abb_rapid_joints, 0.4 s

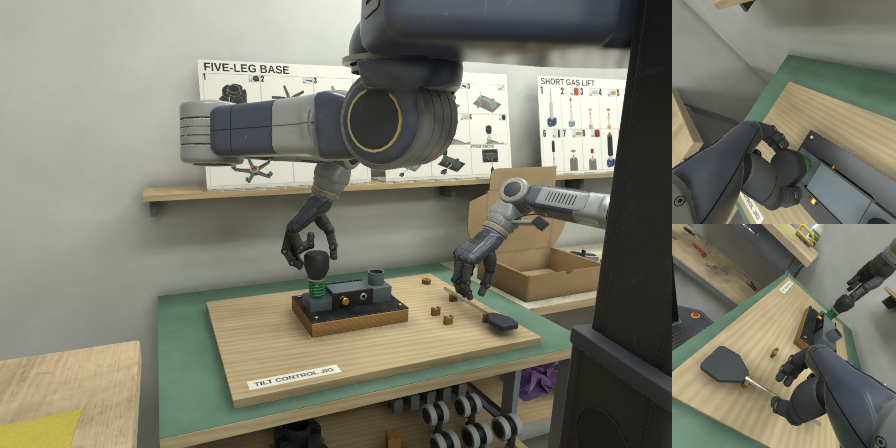R joints 35 53 -71 69 84 -82 -76, 486 -104 71, 0 0 -100, -19 98 0, 21, tips 15 29 124, 23 65 125, 6 65 125, -10 41 66, -21 39 59. L joints 43 85 -97 89 67 -95 125, 507 251 160, -5 -26 -97, -20 -94 26, 59, tips 15 -10 125, 24 -83 125, 6 -84 125, -10 -40 66, -21 -39 60. Torso joints 606. Base. Camera -419 366 448, 96 -16 -22, -17 -99 1
T_ROB_R: MoveAbsJ [35.2,52.5,-70.9,69.2,84.2,-82.1,-76.4], vmax, fine, tool0;
T_ROB_R: g_MoveTo 21.3;
T_ROB_R: Set_thumb [15.4,28.6,124.2];
T_ROB_R: Set_index [23.5,64.7,125.3];
T_ROB_R: Set_middle [5.9,65.3,125.1];
T_ROB_R: Set_ring [-9.6,40.6,66.4];
T_ROB_R: Set_little [-21.2,38.7,59.2];
T_ROB_L: MoveAbsJ [43.3,85.4,-96.7,89.1,67.1,-95.3,124.6], vmax, fine, tool0;
T_ROB_L: g_MoveTo 58.6;
T_ROB_L: Set_thumb [15.0,-10.0,124.6];
T_ROB_L: Set_index [24.0,-83.5,125.3];
T_ROB_L: Set_middle [6.2,-83.5,125.5];
T_ROB_L: Set_ring [-10.1,-40.1,66.1];
T_ROB_L: Set_little [-21.3,-38.7,59.5];
Set_torso [606.4];
Set_base [0.0,0.0,0.0];

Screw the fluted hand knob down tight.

T_ROB_R: MoveAbsJ [35.3,52.4,-70.9,69.2,84.1,-82.0,-76.4], vmax, fine, tool0;
T_ROB_R: Set_thumb [15.5,28.0,124.3];
T_ROB_R: Set_index [23.5,64.2,125.4];
T_ROB_R: Set_middle [5.9,64.5,125.1];
T_ROB_R: Set_ring [-9.7,40.7,66.6];
T_ROB_R: Set_little [-21.0,38.6,59.1];
T_ROB_L: MoveAbsJ [37.9,83.4,-93.6,79.5,75.6,-105.4,157.1], vmax, fine, tool0;
T_ROB_L: g_MoveTo 37.4;
T_ROB_L: Set_thumb [15.0,-14.9,124.6];
T_ROB_L: Set_index [24.0,-77.1,125.3];
T_ROB_L: Set_middle [6.1,-77.2,125.5];
T_ROB_L: Set_ring [-10.1,-40.1,65.9];
T_ROB_L: Set_little [-20.9,-38.8,59.7];
Set_torso [607.4];
Set_base [0.0,-0.2,0.0];
